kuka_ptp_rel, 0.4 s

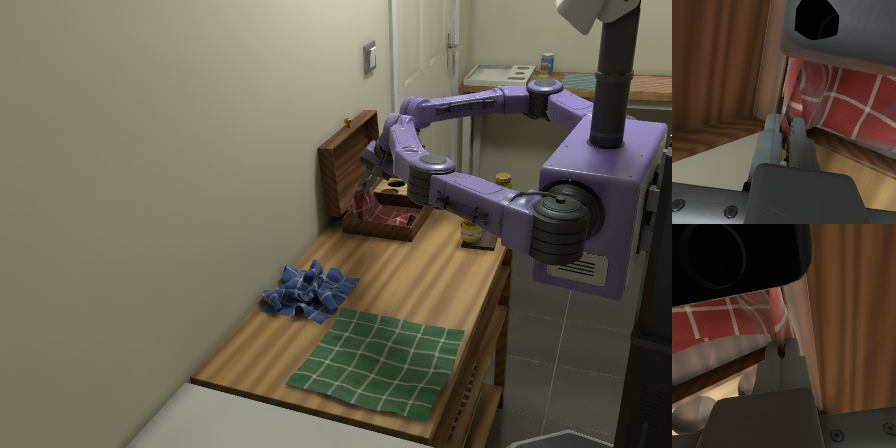R joints 97 46 81 84 -81 -66 -41, 686 -230 935, 53 14 -84, 83 14 55, 4. L joints 93 -13 86 45 -90 -79 2, 668 -127 937, 56 -8 -83, -83 -14 -55, 9. Torso joints 688. Base. Camera -167 1277 1642, 50 -74 -45, -85 -53 -7

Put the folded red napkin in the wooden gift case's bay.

R: PTP_REL {A1 0.85, A2 0.40, A3 -1.74, A4 1.44, A5 5.46, A6 -5.02, A7 1.42}
R: GRIP(0.0)
L: PTP_REL {A1 -0.94, A2 0.23, A3 0.41, A4 1.12, A5 5.45, A6 -3.58, A7 1.39}
L: GRIP(0.4)
